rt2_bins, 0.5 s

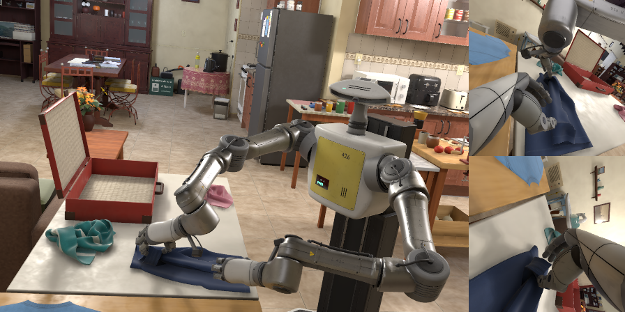R 766 -99 67, -22 -57 -79, 90 -44 7, 39, tips 14 23 134, 25 78 135, 6 78 135, -11 79 131. L 610 81 77, -42 -77 -48, -88 48 0, 32, tips 15 -27 134, 25 -75 135, 7 -75 135, -12 -76 131. Base. Camera 1338 996 762, -58 -76 -29, -81 57 11

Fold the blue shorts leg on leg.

0 135 140 152 151 117 129 133 127 123 128 128 132 128 128 132 128 128 132 128 143 154 146 156 112 127 153 127 133 128 128 123 128 128 123 128 128 123 128 128 128 128
